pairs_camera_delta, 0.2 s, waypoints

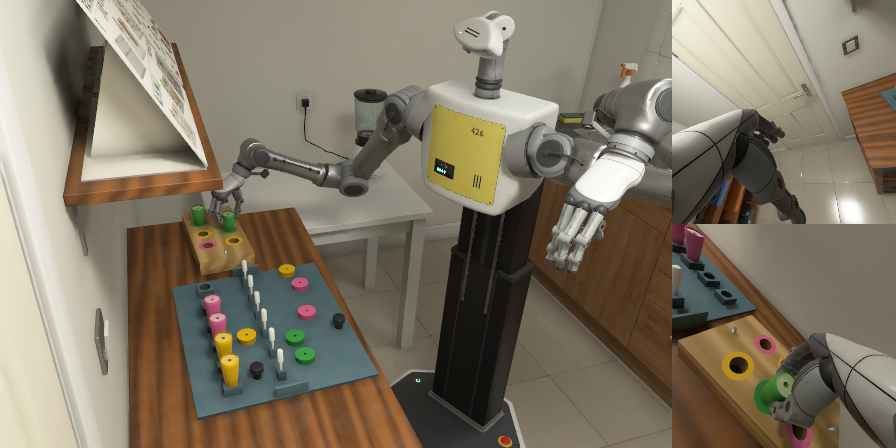R -354 -22 1937, -4 87 50, -82 25 -51, 36, tips 14 23 134, 26 76 135, 7 76 136, -11 46 60. L 374 32 922, -2 87 50, 73 -33 60, 104, tips 9 10 133, 25 -112 135, 7 -113 135, -11 -113 131. Base. Camera 1901, 2 -87 -49

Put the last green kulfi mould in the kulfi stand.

R: position x=+0 y=+0 z=+0 grip=+10 thumb thumb_x=-1 thumb_y=-7 thumb_z=+0 index index_x=+0 index_y=+6 index_z=+0 middle middle_x=+0 middle_y=+8 middle_z=-1 ring ring_x=+0 ring_y=-1 ring_z=+3 | L: position x=+0 y=+0 z=+0 | base forward=+0 left=+0 turn_left=+0.0
